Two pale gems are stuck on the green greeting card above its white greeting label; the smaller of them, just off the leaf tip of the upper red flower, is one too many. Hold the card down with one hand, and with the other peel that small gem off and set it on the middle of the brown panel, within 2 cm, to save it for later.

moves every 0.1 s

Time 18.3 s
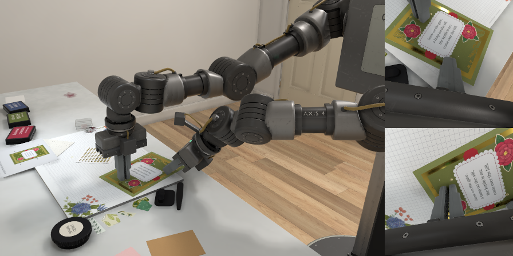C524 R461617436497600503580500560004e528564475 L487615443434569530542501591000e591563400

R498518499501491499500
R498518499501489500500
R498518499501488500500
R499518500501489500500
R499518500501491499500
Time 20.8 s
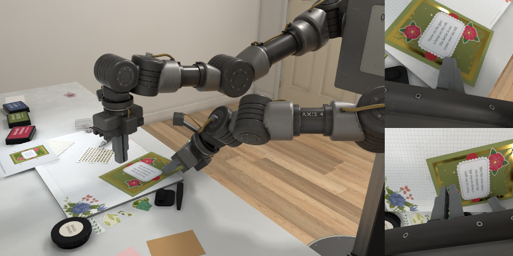C524 R461604436497600503564499577004e527561474 L486615442434569530542500591000e591563400

R499494500
hold
hold
hold
R500501499500499500500 L501502499
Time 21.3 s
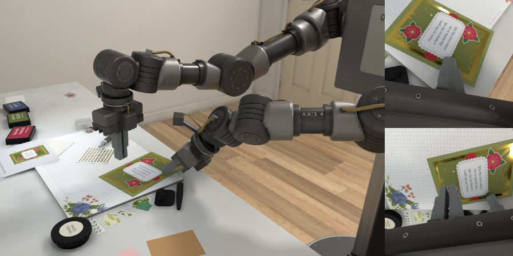C524 R461602436497600503564499577004e527561474 L486615442434569530542500591000e591563400

R501501497 L502496499
R502502495500498501500 L503492498500499499500
R503501494500497501500 L506488496500498500500
R506501492500495502500 L513485489500497501500
R507501490501495502500 L518481482500496501500
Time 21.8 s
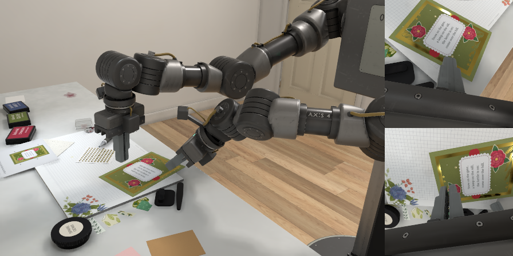C524 R462602433495600503560500580004e528562473 L490610440433569528539501592000e593564394

R508503487501494503500 L523478474501494502500
R508502485500493503500 L526477468501493502500
R510502483500491503500 L528480464500493502500e520512460
R511502482501491504500 L527481462500493502522e520508462
R511503482501491504500 L526484462500493502500
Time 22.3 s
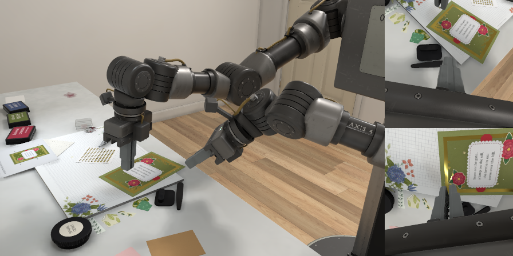C524 R467604425489599504548502587004e531566470 L502599423428566520528501596000e602571375

R510503482500491503500 L526485460501493502540
R510502482500490503500 L527487460501493502539
R510502482500490504500 L527488459500493502540
R511503481500491504500 L527489459500493502532
R511502481500491504500 L526489458500493502540
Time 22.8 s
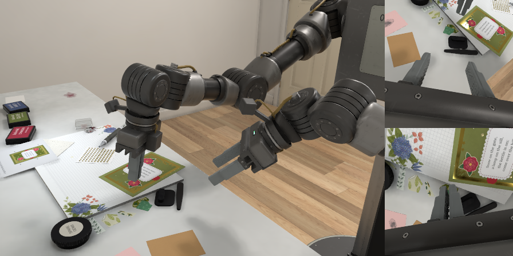C524 R472605416482598502533504594004e535569467 L516593403423563512516501599070e613575361

R511502482501491504500 L526490458500493502500e525501471
R511502482501490504500e505500494 L527491457500493502533e527499471
R510502482500490503500e504499494 L527491458501493502500
R510502482500491503500 L527492458501492502500
R511502482501491503500 L527493459500493502500
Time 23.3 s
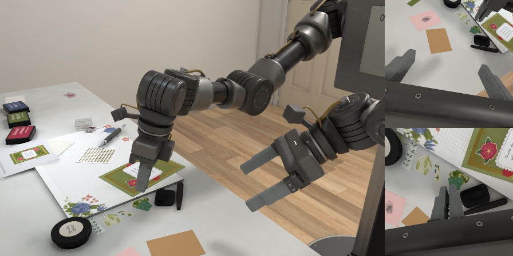C524 R477606407476597500518505598004e538570464 L529589383420560502503501600110e626575347

R511502481501491504500 L527493458500493502500
R511502481500491504500 L528493458500493502500
R511503481500491504500 L528494458500493502500
R510503482500490503500 L526495461500493502500
R510503482500490503500 L523496466500494502500
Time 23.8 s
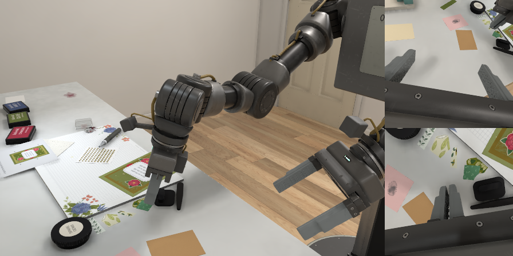C524 R482607399471596497503504600004e541570461 L541586364418557494493501600110e642575336

R511502482500491504500 L520497472500495501500
R511502482500491504500 L516498477500496501500
R511503482501491504500 L511498484500497501500
R510503482501491503500 L507499490
R510503482500491503500
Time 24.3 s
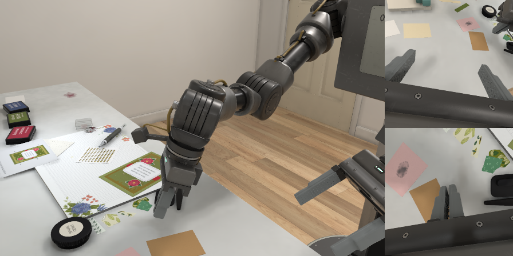C524 R487608389465593492485503599004e543570458 L548585353418556489486500599110e652574332

R510503481500490503500
R511504482500491504500
R510503484500492504500
R508503486500493503500 L500500500
R507503488500494502500
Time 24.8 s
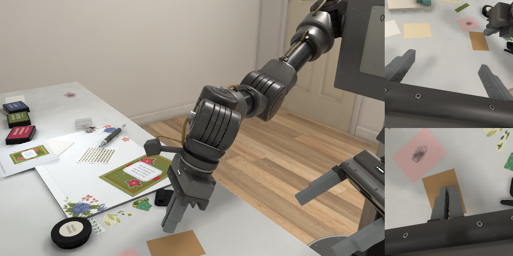C524 R492610380461591487471501596004e545569455 L548585353418556489487500599110e652574332

R505503490500495502500
R504503493500496501500
R503501495500497501500
R502501497
R501500498
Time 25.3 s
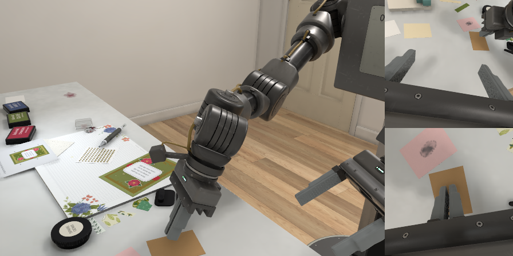C524 R494611377460591486466500594004e546569454 L548585353418556489487500599110e652574332

R501500499500499500500
hold
hold
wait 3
R501499501
hold
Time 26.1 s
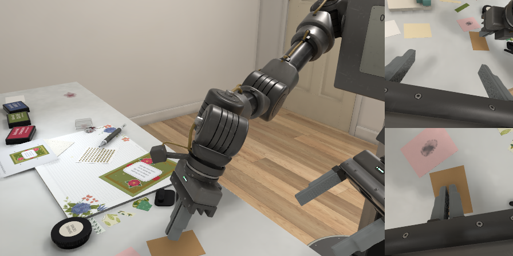C524 R494611377461591485466500594004e546569454 L548585353418556489487500599110e652574332

hold
hold
R500505500
R500510500
R500513501
R500512500
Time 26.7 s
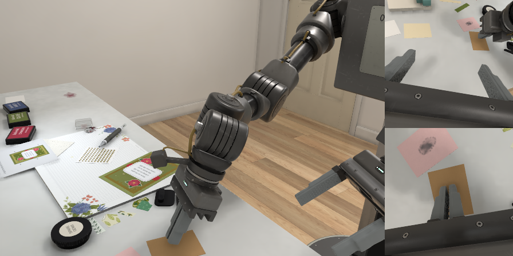C524 R494614377461591485466500594004e546570455 L548585353418556489487500599110e652574332

R500510500
R500507500
hold
R500502501
R500501500
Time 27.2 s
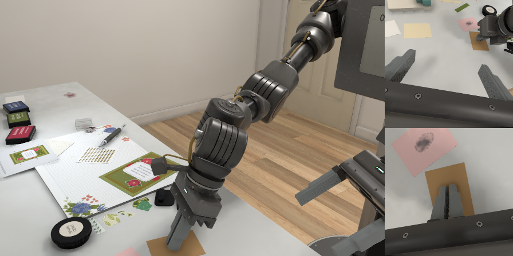C524 R494617377460591485466500594004e547570455 L548585353418556489487500599110e652574332

R500501500500500500506
hold
hold
hold
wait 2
R500496500
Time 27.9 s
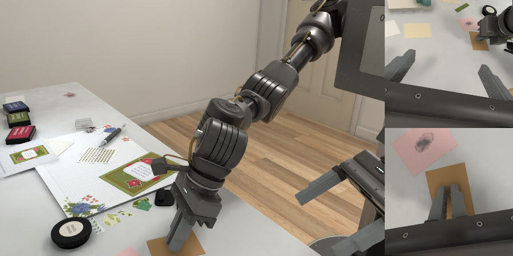C524 R494617377460591485466500594009e547570455 L548585353418556489487500599110e652574332

R500490501500500500530
R501479501
R503468501500501500540
R508455502500500500540
R511449503500500500540
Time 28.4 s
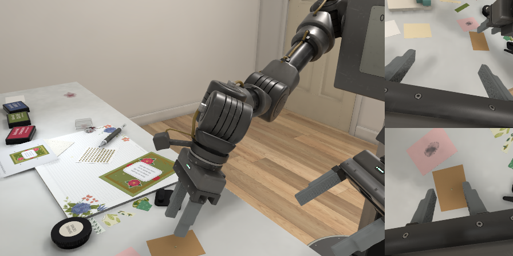C524 R496603378460591485466501594054e547569454 L548585353418556489487500599110e652574332

R511457505500500500540
R509471504501500500540
R505487502501500500535
hold
hold
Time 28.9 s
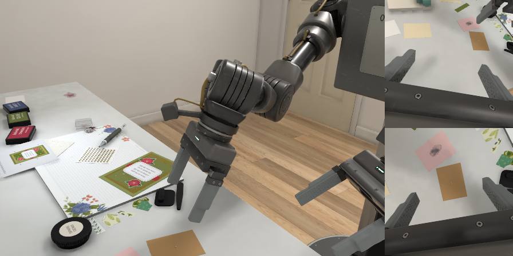C524 R499593379460591486466500594110e549569452 L548585353418556489487500599110e652574332

hold
hold
hold
hold
hold
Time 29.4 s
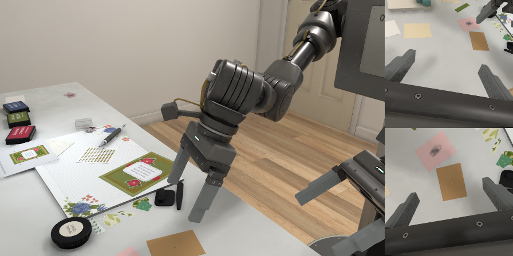C524 R499593379460591486466500594110e549569452 L548585353418556489487500599110e652574332

hold
hold
hold
hold
hold
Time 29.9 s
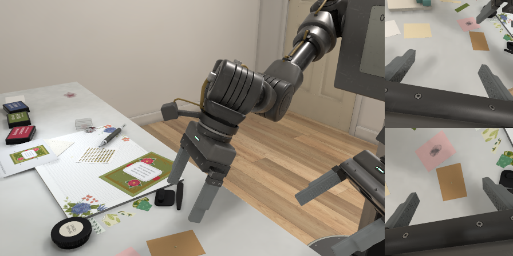C524 R499593379460591486466500594110e549569452 L548585353418556489487500599110e652574332

done
